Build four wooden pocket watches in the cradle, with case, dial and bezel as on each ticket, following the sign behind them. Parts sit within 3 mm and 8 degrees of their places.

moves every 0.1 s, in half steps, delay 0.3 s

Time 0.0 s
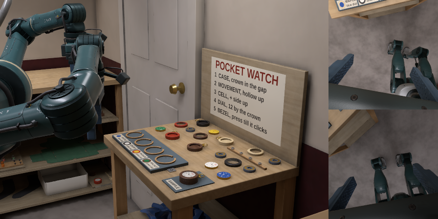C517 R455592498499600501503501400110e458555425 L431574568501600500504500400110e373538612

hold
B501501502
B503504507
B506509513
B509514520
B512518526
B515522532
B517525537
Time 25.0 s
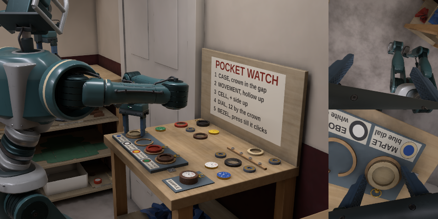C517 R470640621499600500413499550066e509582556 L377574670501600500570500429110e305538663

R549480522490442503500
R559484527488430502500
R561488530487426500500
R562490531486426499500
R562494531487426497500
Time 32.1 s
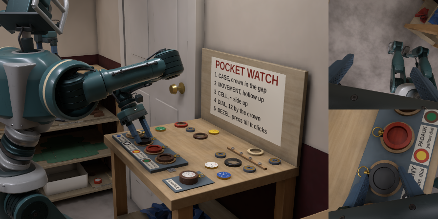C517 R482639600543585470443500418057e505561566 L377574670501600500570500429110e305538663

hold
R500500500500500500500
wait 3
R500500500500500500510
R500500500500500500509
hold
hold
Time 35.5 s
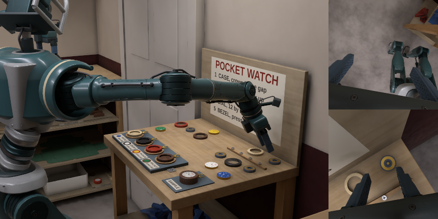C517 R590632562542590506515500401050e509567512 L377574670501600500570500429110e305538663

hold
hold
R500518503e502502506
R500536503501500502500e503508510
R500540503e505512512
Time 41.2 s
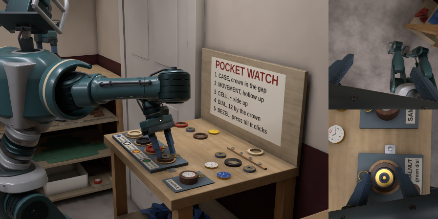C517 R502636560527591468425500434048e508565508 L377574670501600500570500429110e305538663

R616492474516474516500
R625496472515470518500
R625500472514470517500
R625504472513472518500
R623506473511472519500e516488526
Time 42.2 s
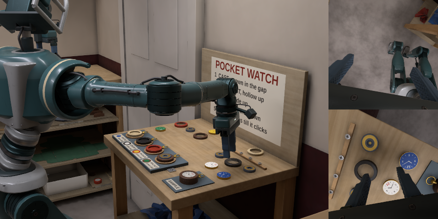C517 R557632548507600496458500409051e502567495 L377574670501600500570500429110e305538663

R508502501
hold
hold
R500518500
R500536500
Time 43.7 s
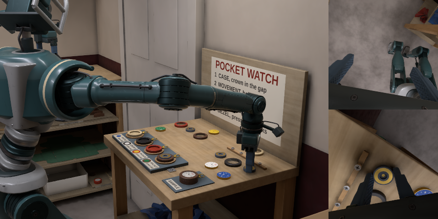C517 R570644546500600500468500405038e508569507 L377574670501600500570500429110e305538663

R476456512500496500500
R450446524500494500500
R420450538498492501500
R399462550500490503500
R387474555501488502500
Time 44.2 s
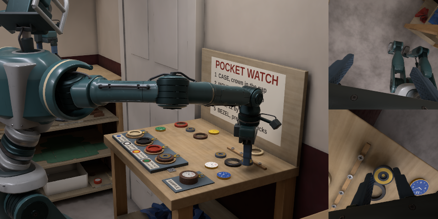C517 R566636548501600500470500405038e507567505 L377574670501600500570500429110e305538663

R383484556501488502500e486498477
R381488560500488503500e496492495
R381494560500488503500e502492506
R381498560500488500500e508492516
R381502557501488502500e513486528
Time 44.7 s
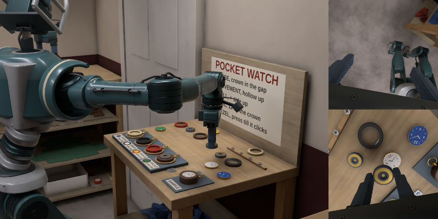C517 R534628563500600500481500402038e502566495 L377574670501600500570500429110e305538663

R387508555500490503500
R400510549500490503500
R423512538500492503500
R448512525501496502500
R473508515501498502500
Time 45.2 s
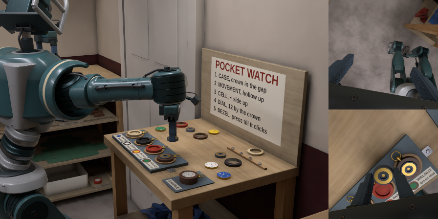C517 R505628576500600500490500400038e504563500 L377574670501600500570500429110e305538663

hold
hold
hold
R490506500
R480512501
R478516502
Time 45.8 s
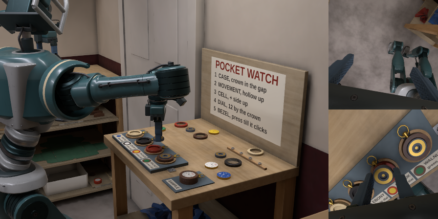C517 R495630581499600500493500400038e507561508 L377574670501600500570500429110e305538663

R483520501
R492524499
R497524500
R500518500
R500512500e501496504
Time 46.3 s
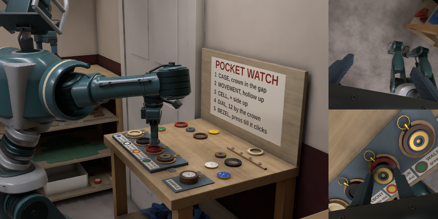C517 R491633581499600500493500400038e508562509 L377574670501600500570500429110e305538663

R500510500
R501506502
R500504500
hold
hold
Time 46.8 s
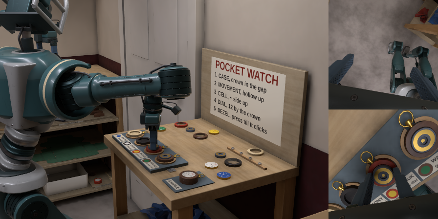C517 R491638581499600500493500400038e508563511 L377574670501600500570500429110e305538663

R500500500500500500510
R500500500
hold
hold
R500494500
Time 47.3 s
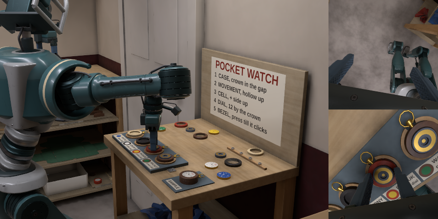C517 R491638581499600500493500400048e508563511 L377574670501600500570500429110e305538663

R500482500
R517474499
R545472494
R573478491
R595486489
R606492487
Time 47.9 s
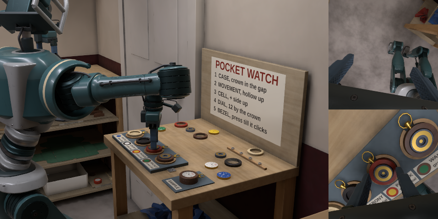C517 R494634581499600500493500400048e507562508 L377574670501600500570500429110e305538663

R611496486
R610500489e502496506
R609504487e506494516
R606506487
R599510488
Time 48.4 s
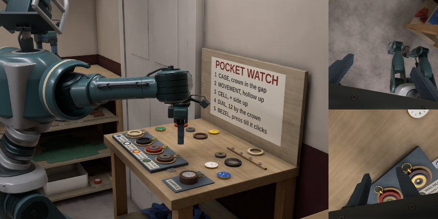C517 R521631578499600500493500400048e507563506 L377574670501600500570500429110e305538663

R582512492
R559512495
R534510497
hold
hold
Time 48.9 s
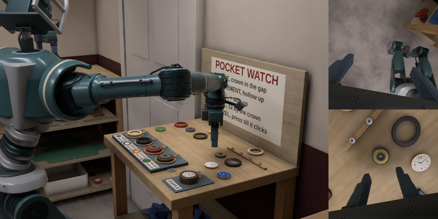C517 R547634575499600500493500400048e509564513 L377574670501600500570500429110e305538663

hold
R500500500
R500510500
R500526500
R500536500
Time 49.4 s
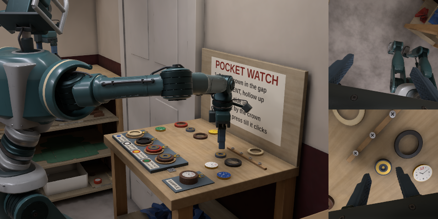C517 R550635575500600500493500400048e509564513 L377574670501600500570500429110e305538663

R500536500
R500528500
R500518500
R500508500500500500480
hold
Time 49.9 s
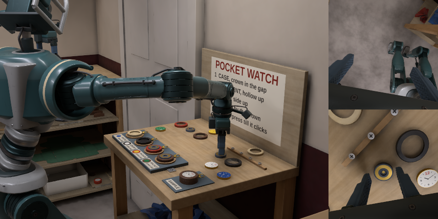C517 R550642575500600500493500400048e510567515 L377574670501600500570500429110e305538663

hold
hold
hold
hold
R500492500
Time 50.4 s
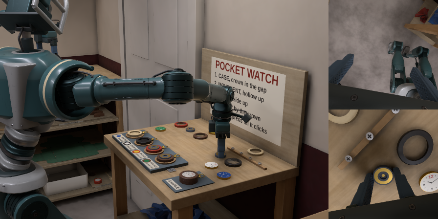C517 R550644575500600500493500400038e510567515 L377574670501600500570500429110e305538663

R500480500
R490466503
R473452512e495478491
R448448522e493472488
R420456532
R403468539
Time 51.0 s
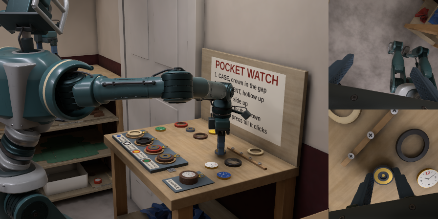C517 R548638576500600500493500400038e509564513 L377574670501600500570500429110e305538663

R398476543
R396484544
R396492544
R396496544e505480535
R395500543
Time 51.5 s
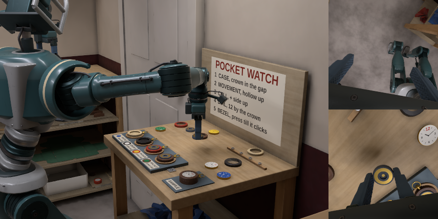C517 R528629584500600500493500400038e509561512 L377574670501600500570500429110e305538663

R400502542
R405506540
R422510534
R445512525
R467510514
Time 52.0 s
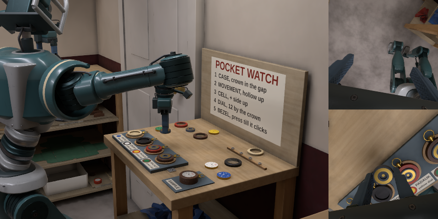C517 R496628597500600500493500400038e510556526 L377574670501600500570500429110e305538663

hold
hold
hold
R500500500
R497500500
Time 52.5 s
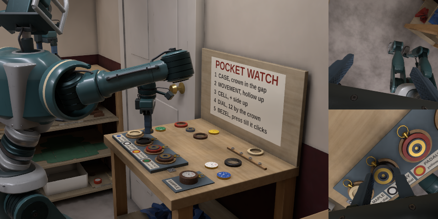C517 R485630601499600500493500400038e511556532 L377574670501600500570500429110e305538663

R488506502e499494508
R480510504
R478516502
R483522501
R490524500
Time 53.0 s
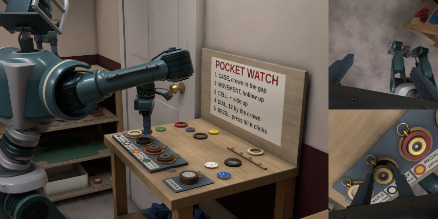C517 R483631601499600500493500400038e511555533 L377574670501600500570500429110e305538663

R497522500
R500518500
R500514500
R500510500
R500506500
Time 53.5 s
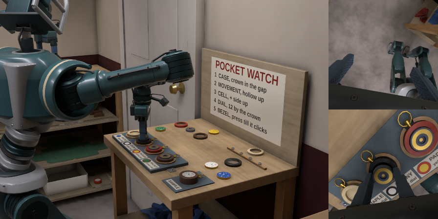C517 R480636601499600500493500400038e511557537 L377574670501600500570500429110e305538663

R500506500
hold
hold
R500500500500500500510
hold
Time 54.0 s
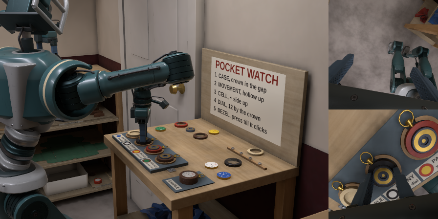C517 R480638601499600500493500400038e511558537 L377574670501600500570500429110e305538663

hold
hold
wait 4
R500494500
R500482500
R512474511
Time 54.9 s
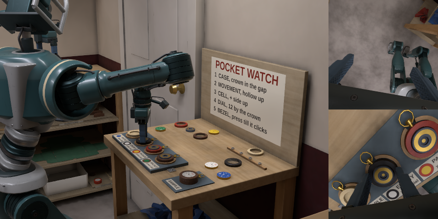C517 R480638601499600500493500400048e511558537 L377574670501600500570500429110e305538663

R536472530
R559478552e498490523
R576486567e496496539
R586492572e497506547
R588496575e495510556
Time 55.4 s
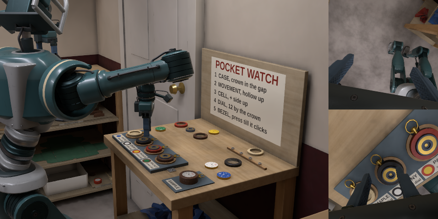C517 R488632608499600500493500400048e511556539 L377574670501600500570500429110e305538663

R588500575
R588504575
R584508573
R579510570
R566512557
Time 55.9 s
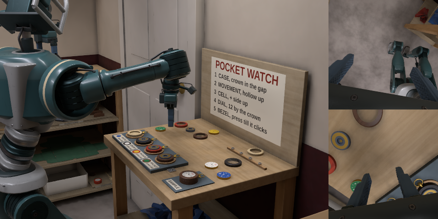C517 R512632629499600500493500400048e509559555 L377574670501600500570500429110e305538663

R549514540
R528512524
R510506509
hold
hold
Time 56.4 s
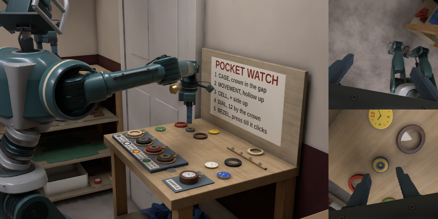C517 R527634642499600500493500400048e503566571 L377574670501600500570500429110e305538663

R502518499
R500534500
R500540500
R500534500
R500522500
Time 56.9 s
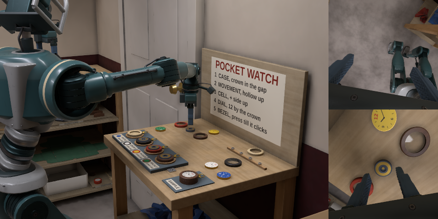C517 R527637642500600500493500400048e502568572 L377574670501600500570500429110e305538663

R500512500500500500480
hold
hold
hold
R500498500
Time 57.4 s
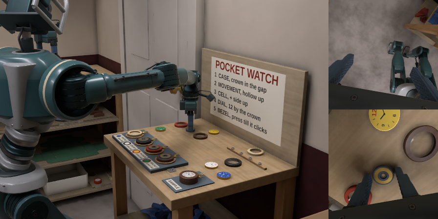C517 R527644642500600500493500400039e502572573 L377574670501600500570500429110e305538663

R500486500
R497472500
R484456493
R464446485
R437448474e516448453
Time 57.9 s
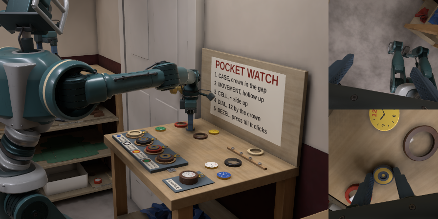C517 R527642642500600500493500400038e502572573 L377574670501600500570500429110e305538663

R412458466e515450449
R400472461e512460451
R396482459e508468460
R396492459e504474468
R396498459e502480477
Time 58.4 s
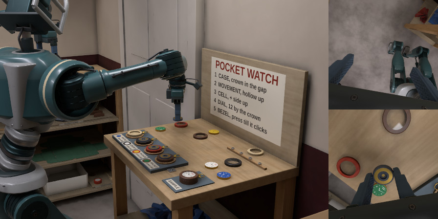C517 R511629636500600500493500400038e506560563 L377574670501600500570500429110e305538663

R403504461e500486487
R411508465e499490493
R431514474e498496501
R455512483e498498504
R478508492
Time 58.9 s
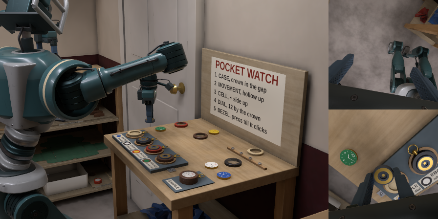C517 R481628623500600500493500400038e507553555 L377574670501600500570500429110e305538663

hold
hold
R500500500
R497500500
R490504500
R481510503
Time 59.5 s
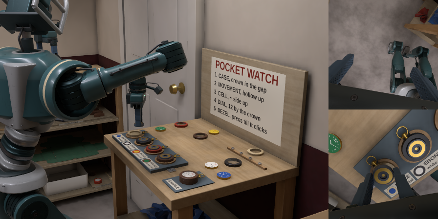C517 R475630621499600500493500400038e507553556 L377574670501600500570500429110e305538663

R478518502
R483522501
R490524500
R497522500
R500518500
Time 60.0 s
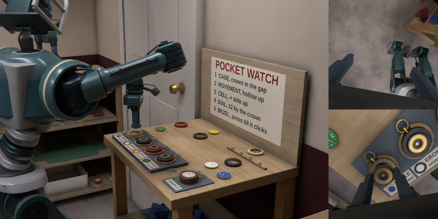C517 R472632621499600500493500400038e506553558 L377574670501600500570500429110e305538663

R501514502
R501510502
R500506500
hold
hold
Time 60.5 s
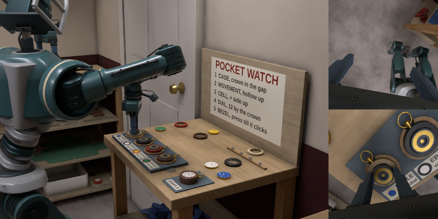C517 R470638621499600500493500400038e506556560 L377574670501600500570500429110e305538663

R500500500
R500500500500500500510
hold
hold
hold
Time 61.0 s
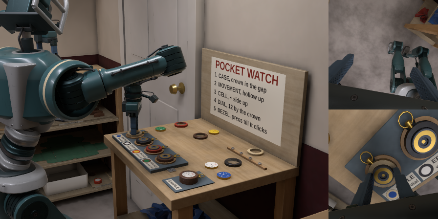C517 R470639621499600500493500400038e506557560 L377574670501600500570500429110e305538663

R500498500
R500488500
R506476498500500500474
R534472488
R566474473
R595478460e515494425
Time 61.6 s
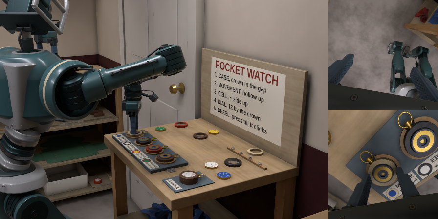C517 R471636621499600500493500400048e506555559 L377574670501600500570500429110e305538663

R612486454e515500418
R618492454e511508423
R619494453e507510430
R619496453
R619498453
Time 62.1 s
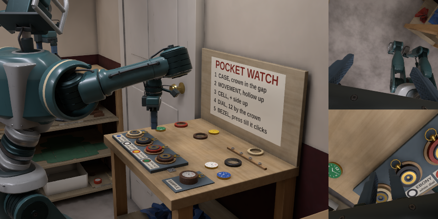C517 R494631613499600500493500400022e510555544 L377574670501600500570500429110e305538663

R620502450
R621502452
R619504453e501510489
R618506454e502510499
R612506456e503514510
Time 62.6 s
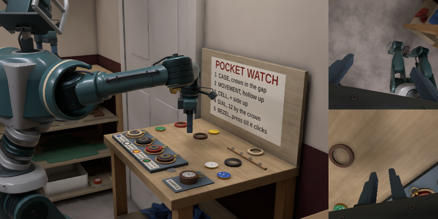C517 R531630598499600500493500400022e511560527 L377574670501600500570500429110e305538663

R600510461e503514519
R577510470
R551510481
R525506492
R507502499
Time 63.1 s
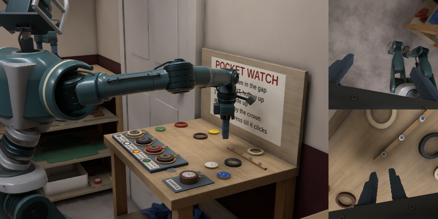C517 R559633587499600500493500400022e512564530 L377574670501600500570500429110e305538663

hold
hold
R500516503
R501532502
R500536500
R500532500
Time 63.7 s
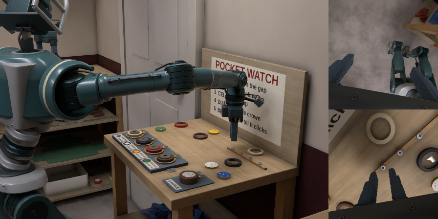C517 R563633586500600500493500400022e512565532 L377574670501600500570500429110e305538663

R500524500
R500514500
R498506501
R498502501500500500477
hold
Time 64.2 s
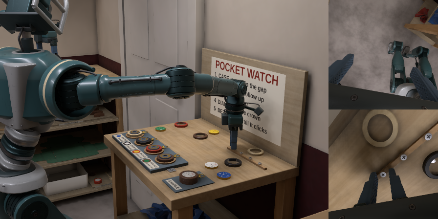C517 R563642586500600500493500400022e513568533 L377574670501600500570500429110e305538663

hold
hold
R500498500
R500488500
R497474500
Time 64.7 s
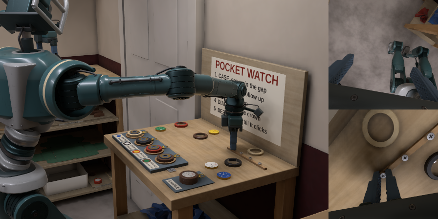C517 R563642586500600500493500400010e513569533 L377574670501600500570500429110e305538663

R475458505
R449446511
R418452517
R393464521
R380476524e490474466
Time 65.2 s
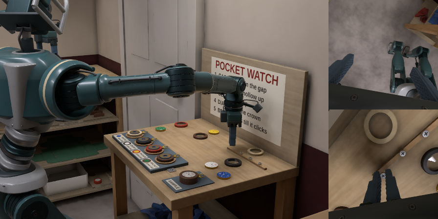C517 R560637587500600500493500400010e512566531 L377574670501600500570500429110e305538663

R376482525
R377490524
R377494527
R377500527
R377502527e502486527
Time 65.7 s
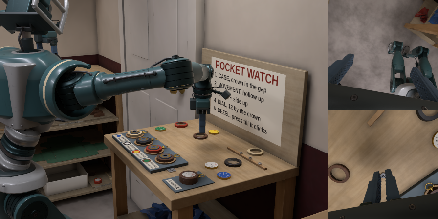C517 R528627593501600500493500400010e510558521 L377574670501600500570500429110e305538663

R383506525e501480536
R396510522
R419512518
R445512512
R473508505
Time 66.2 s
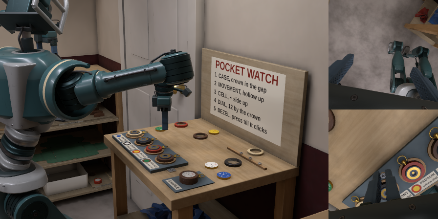C517 R498627599500600500493500400010e510555526 L377574670501600500570500429110e305538663

hold
hold
R501500502
hold
hold
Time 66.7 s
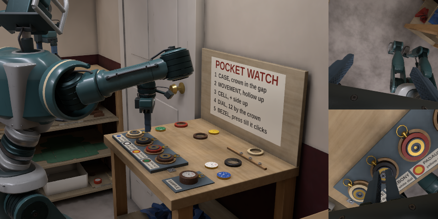C517 R485629601499600500493500400010e510554533 L377574670501600500570500429110e305538663

R488504502
R478510502
R478518502
R484522500
R492522499
R497522500
